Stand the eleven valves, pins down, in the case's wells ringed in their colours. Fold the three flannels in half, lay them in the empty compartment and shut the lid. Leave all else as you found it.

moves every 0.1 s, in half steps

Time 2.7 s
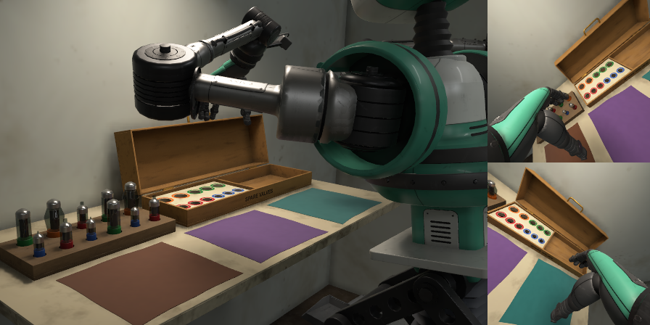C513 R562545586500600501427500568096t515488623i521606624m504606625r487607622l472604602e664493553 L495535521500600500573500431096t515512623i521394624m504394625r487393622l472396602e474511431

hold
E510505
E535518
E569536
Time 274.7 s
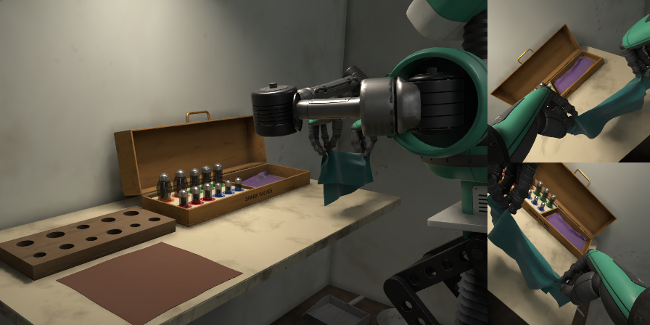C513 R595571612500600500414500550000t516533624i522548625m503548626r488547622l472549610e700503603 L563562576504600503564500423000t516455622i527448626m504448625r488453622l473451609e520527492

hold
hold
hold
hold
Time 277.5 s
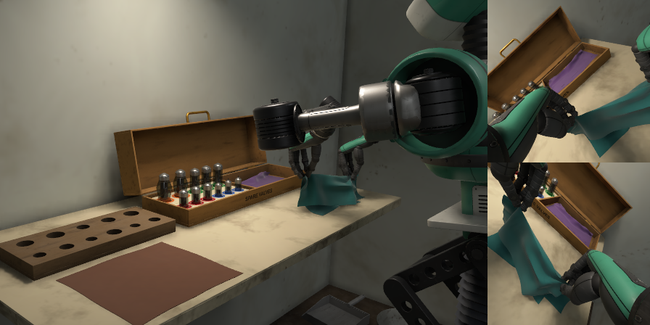C513 R588591621500600500414500550000t516533624i522548625m503548626r488547622l472549610e683500610 L551582588505600503564500423000t516455622i527448626m504448625r488453622l473451609e521535492

R485514514 L477522515500500503500
R485516514 L477524515
R484516516 L480526515
R484514516 L480526515
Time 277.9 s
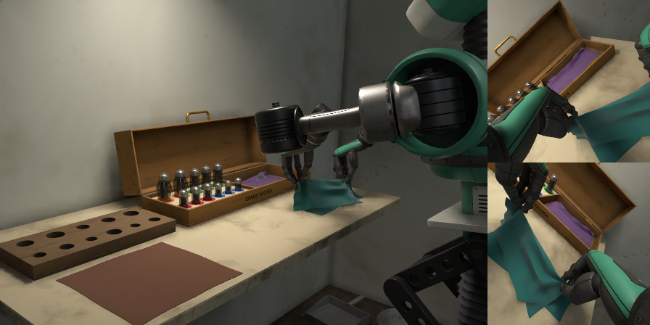C513 R585595624500600500414500550000t516533624i522548625m503548626r488547622l472549610e677500611 L546588592504600503564500423000t516455622i527448626m504448625r488453622l473451609e522537493

R484514516 L480526515
R484514516 L480526515
R484514516 L482526514
R483514517 L481528513
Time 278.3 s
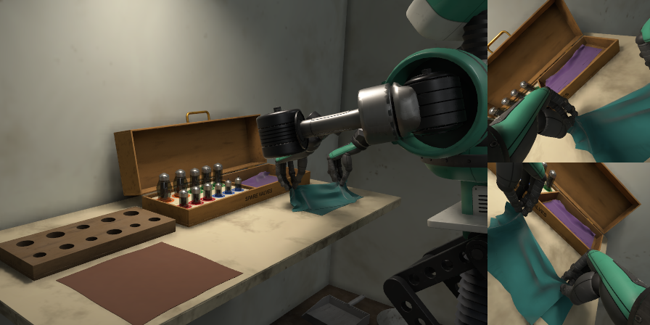C513 R581598627500600500414500550000t516533624i522548625m503548626r488547622l472549610e671500613 L542593595504600503564500423000t516455622i527448626m504448625r488453622l473451609e524540495

R483514517 L481528513e505504506
R484514516 L481526513
R485512514 L484522513
R487510511 L489518509
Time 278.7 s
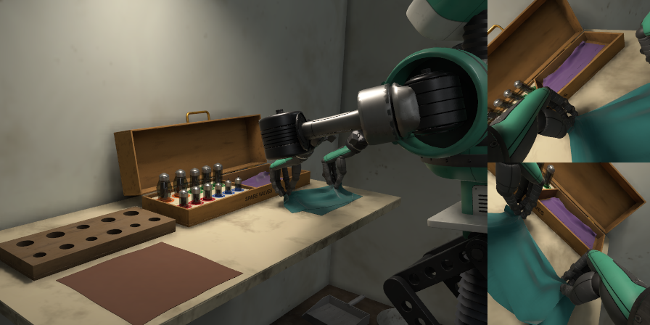C513 R578601630501600500414500550000t516533624i522548625m503548626r488547622l472549610e666501613 L539599598504600504564500423000t516455622i527448626m504448625r488453622l473451609e525541496

R493504507 L492510504
hold
hold
hold
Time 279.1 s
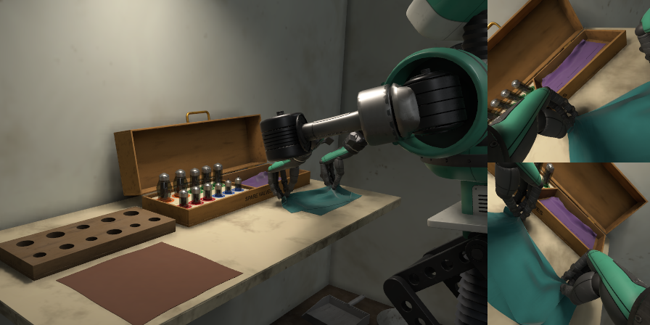C513 R576602631500600500414500550000t516533624i522548625m503548626r488547622l472549610e665502614 L538600599504600504564500423000t516455622i527448626m504448625r488453622l473451609e525542497

L506490495
L511480491
L516472487
L518468486
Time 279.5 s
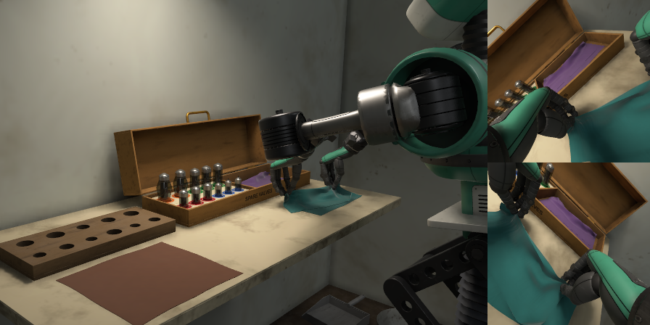C513 R577602631500600500414500550000t516533624i522548625m503548626r488547622l472549610e665502614 L540597597504600504564501423000t516455622i527448626m504448625r488453622l473451609e525541496

L520466485
L520466485
L520468485
L520468485e492482497
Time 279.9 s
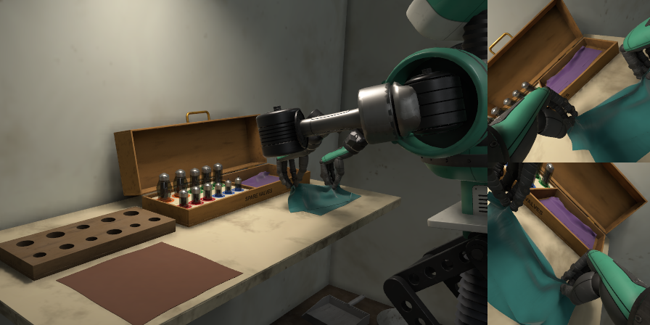C513 R577602631500600500414500550000t516533624i522548625m503548626r488547622l472549610e665502614 L544590594504600504564501423000t516455622i527448626m504448625r488453622l473451609e523539494

L516472487
L511480491
L506488495
hold
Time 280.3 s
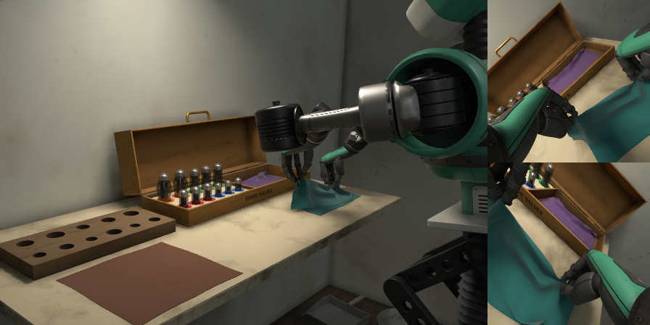C513 R577602631500600500414500550000t516533624i522548625m503548626r488547622l472549610e665502614 L547586592503600504564501423000t516455622i527448626m504448625r488453622l473451609e522536494

hold
hold
L495510504
L490520507
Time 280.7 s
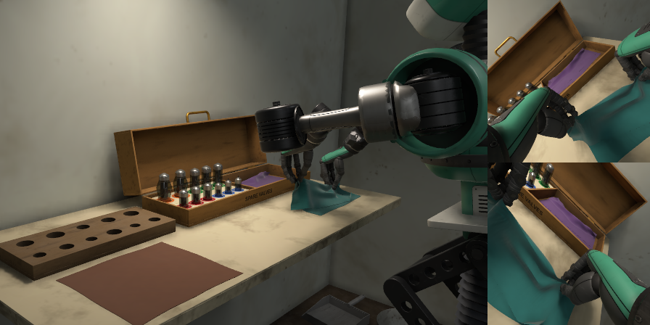C513 R577602631500600500414500550000t516533624i522548625m503548626r488547622l472549610e665502614 L546587593504600503564500423000t516455622i527448626m504448625r488453622l473451609e522537494

L485528511
L481532513
L480534515
L480534515
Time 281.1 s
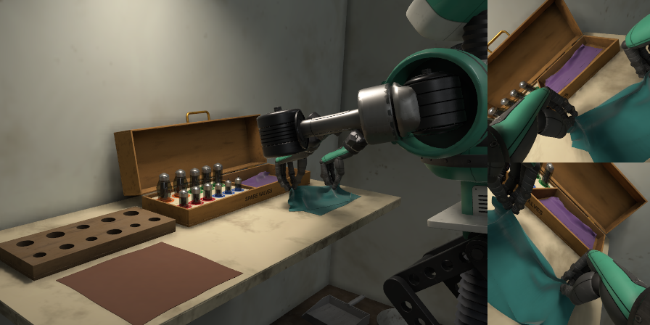C513 R577602631500600500414500550000t516533624i522548625m503548626r488547622l472549610e665502614 L542594596504600503564500423000t516455622i527448626m504448625r488453622l473451609e524539495

L481532516
L482530514
L485526511
L487520508
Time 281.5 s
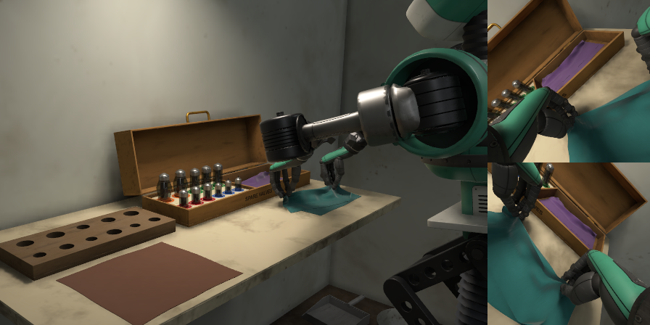C513 R577602631500600500414500550000t516533624i522548625m503548626r488547622l472549610e665502614 L539600599504600503564500423000t516455622i527448626m504448625r488453622l473451609e525542496

L492510504
hold
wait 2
Rt501515495i498493497m501497498r500502501l499502500 Lt502484493i493512495m501505498r499497500l499498500
Rt500503498i499507501m501510500r500508501l497511501 Lt500501499i495500498m500493500r499489501l497488502
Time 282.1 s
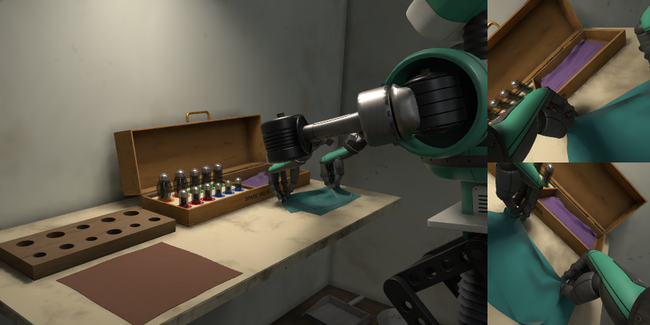C513 R577602631500600500414500550000t516534624i522549625m503548625r488549622l472550610e665502614 L538601599504600504564500423000t515455622i523447626m504448625r487451622l472450609e526543497

Rt499489500i500522501m500523500r499527502l497523501 Lt500520503i497483500m500482501r499478502l498476501
Rt499483501i499523500m501525500r499529501l501526499 Lt500528503i499479500m500478501r500479500l501475500
Rt499483501r500519499l503514499 Lt500526503i499480500m500484500r501486499
Rt500492500i499510499m500509499r501506498l502508499 Lt500513500i499490499m500491499r501492498l502492499
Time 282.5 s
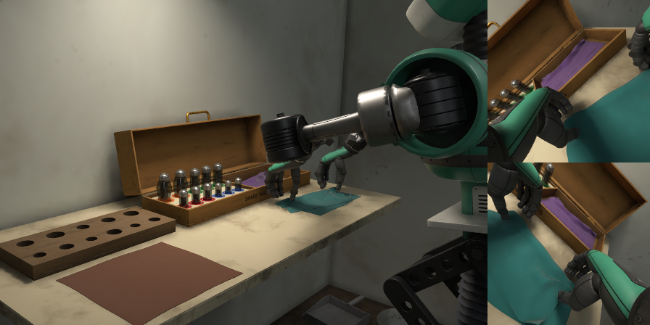C513 R577602631500600500414500550040t515519624i521573626m504574625r487577623l472575610e665502614 L538601599504600504564500423041t515481625i521425626m504426626r487429622l472423610e526543497

Rt500497500m500503500l501504500 Lt500504500r500493499l501497499
hold
hold
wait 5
R500498500 L500498500
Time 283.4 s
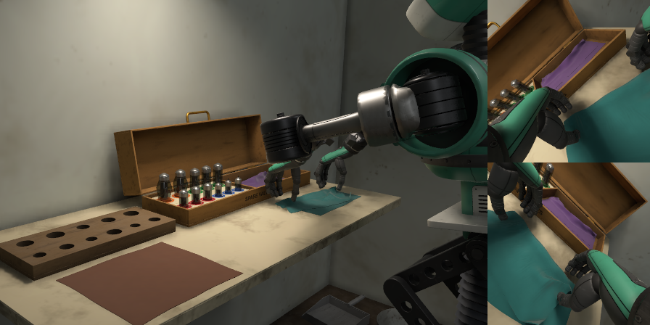C513 R577602631500600500414500550044t515517624i521576625m504576625r488576622l472579610e665502614 L538601599504600504564500423045t515483624i521424625m504424625r487423621l473421609e526543497

R500496500 L500496500
R500492500 L500492500e499490502
R500488500 L500488500
R500484500 L500484500
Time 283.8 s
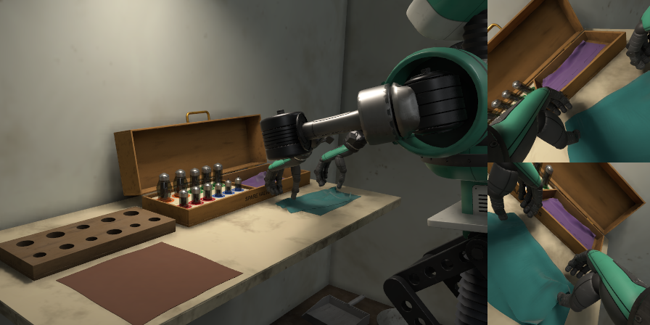C513 R577600631500600500414500550044t515517624i521576625m504576625r488576622l472579610e665501613 L538599599504600504564500423045t515483624i521424625m504424625r487423621l473421609e526541497

R501480498 L500480500
R500474500 L500474500
R500474500 L500472500
R500478500 L501478498
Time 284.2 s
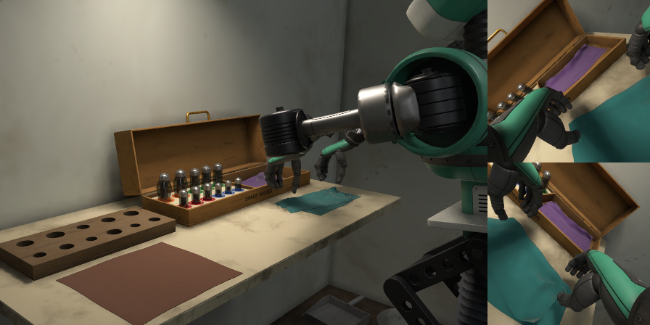C513 R577595631500600500414500550044t515517624i521576625m504576625r488576622l472579610e666498612 L538594599504600504564500423045t515483624i521424625m504424625r487423621l473421609e525540497

hold
L500496500
hold
hold
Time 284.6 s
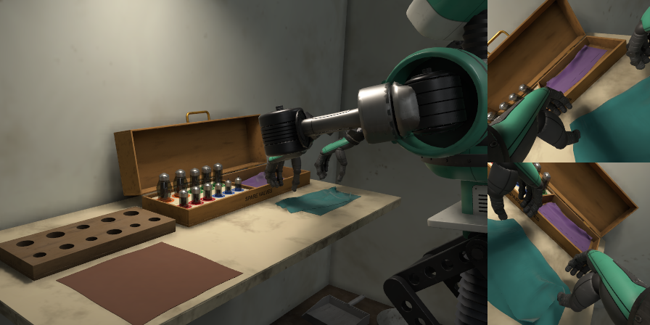C513 R577594631500600500414500550044t515517624i521576625m504576625r488576622l472579610e666497612 L538593599504600504564500423045t515483624i521424625m504424625r487423621l473421609e525539497

R510502497500502500500t500503500m500499500r500498500l500498500 L510502493500498500500t500496500i500504501m500504501r500504500l500504500
R521506495500504500500t500508500i500497500m500498500 L520506485499496502500t500493499i500502500m500501500
R526510494502506501500t500502500i500499500m500499500 L532510476499494502500t500497500i500501500m500501500r500501500l500501500
R529512494502506501500t500507499i500496500m500497499 L540512472499492502500t500498500i500502500m500501500r500502500l500501500e500504497
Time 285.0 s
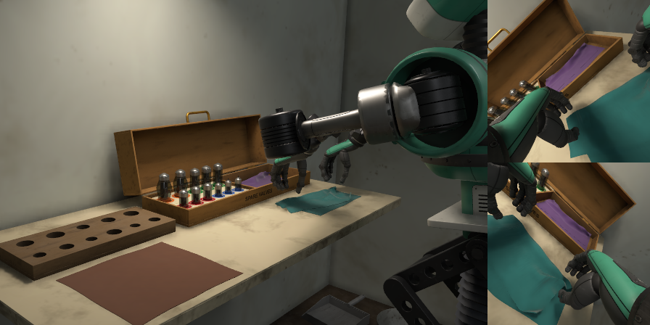C513 R581596630500600501415499553038t515522624i521575625m504575625r488575622l472577610e670499612 L543595596503600503567501425038t515478624i521426625m504425625r487426621l473424609e525540496

R530512492500506500500t500498500i500499500m500499500 L542514469498492503500t500493499i500505500m500503500r500501500
R532512493500508500500 L542514469498492503500t500499500i500501500m500501500
R532514493499508502500 L543514467496492502500t500502500i500499500m500501500
R532514493500506500500 L543514467497492500500i500499500
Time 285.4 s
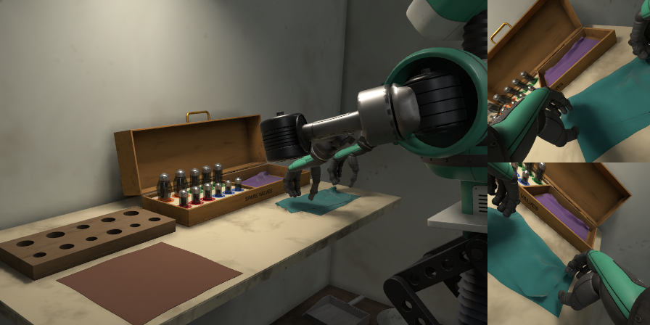C513 R587599629499600500418499558038t515520624i521573625m504574625r488575622l472577610e677503612 L551598589501600502571501430035t515477624i521427625m504427625r487427621l473425609e525542496

R527514492500506500500 L540514472499492502500
R523514495500506500500 L535514476499492502500e507508507
R515512496500504500500 L524512483
R510510497 L514510490499498502500
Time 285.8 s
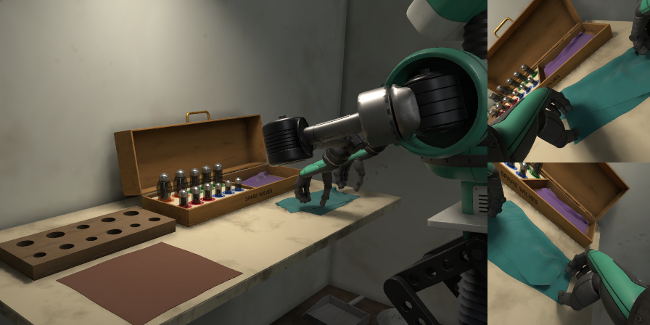C513 R591602628499600501420499560038t515520624i521573625m504574625r488575622l472577610e682506612 L557601584499600501574501433036t515479624i521428625m504428625r487427621l473425609e526544497

R505508496 L507510493
R504510498 L505510496
R503510500 L502510497
R503510500 L502512497
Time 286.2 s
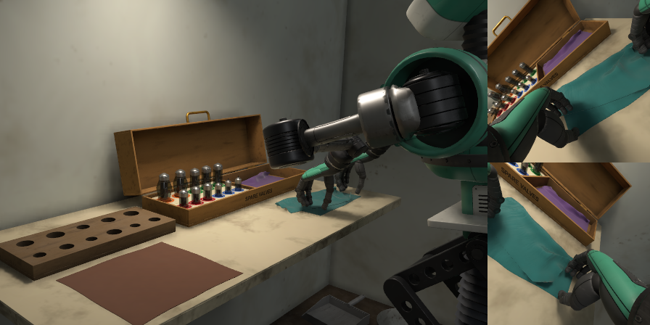C513 R592604628499600501420499560038t515520624i521573625m504574625r488575622l472577610e682507612 L558603583499600501574501433036t515479624i521428625m504428625r487427621l473425609e527545497

R503510500 L501512498
R501510498 L501510498
R501508498 L501508498
R501508498 L501508498
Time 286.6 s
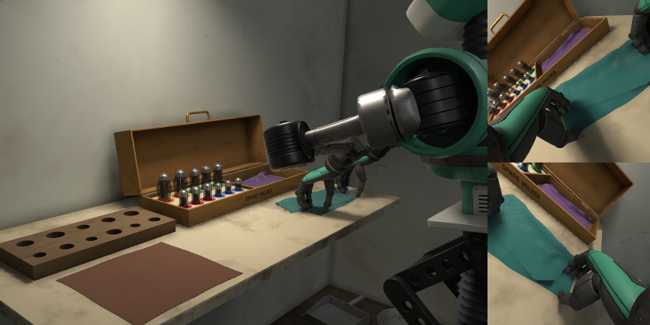C513 R593606627499600501420499560038t515520624i521573625m504574625r488575622l472577610e682508612 L559605583499600501574501433036t515479624i521428625m504428625r487427621l473425609e527547497

L501506498
hold
hold
Rt500502500i500498500m500497500r500497500l500499500 L500504500498500499500t500498500i500503500m500503500r500502500l500503500
Rt500504500i500496500m500495500r500495500l500497500 L500504500497500498500t500496500i500505500m500505500r500505500l500505500
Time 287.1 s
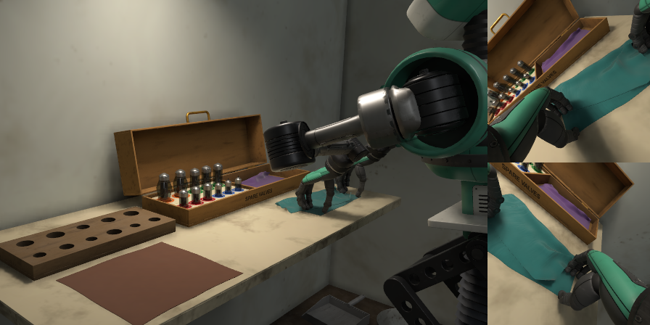C513 R593606627499600501420499560038t515520624i521573625m504574625r488574622l472577610e682508612 L559605583499600501574501433036t515478624i521428625m504428625r487427621l473426609e528547497

Ri500496500r500495500l500496500 Lm500505500l500505500
Rt500504500i500496500m500494500r500495500 Lt500496500i500505500m500505500r500505500l500505500
Rt500504500i500496500m500494500r500495500l500496500 Lt500497501i500506500m500505500r500505500l500505500
Rt500504500i500496500m500494500r500495500l500496500 Lt500497501i500502500m500505500r500505500l500505500
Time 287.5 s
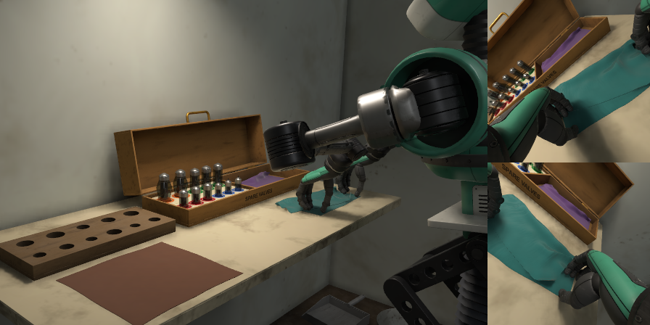C513 R592606627499600501420499560030t515524624i521568625m504570626r488567622l472572610e682508612 L558605583499600501574501433027t515474624i521429626m504435625r487434621l472433609e528547497

Rt500504500i500496500m500494499r500494500l500495500 Lt500496500m500505500r500505500l500505500
Rt500505500i500496500m500493499r500495500l500495500 Lt500494499m500505500r500505500l500505500
Rt500505500i500496500r500494500l500494500 Lt500493499m500505500r500505500l500505500
Rt500505500i500495500m500495500r500494500l500494500 L501504498m500505500r500505500l500505500
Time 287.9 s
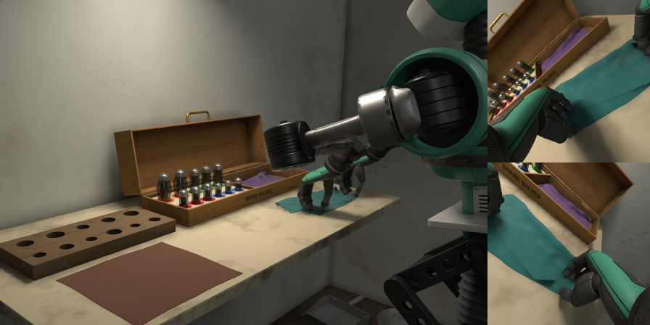C513 R593606627499600501420499560021t515527625i521563625m504563625r488560622l472566610e682508612 L559605583499600501574501433019t515468624i521429626m504441625r487440621l472439609e528547497

Rt500506500i500495500m500495500r500494500l500494500 Lt500497500m500505500r500505500l500505500
R500502503t500507499i500495500m500495500r500494500l501494500 L501502498t500497500m500505500r500505500l500505500
R500500503t500503499i500495500m500495500r500494500l501493500 Lt500497500m500505499r500505500l500505500
Rt500502499i500495500m500495500r500494500l500494499 Lt500496500m500506499r500505500l500506500
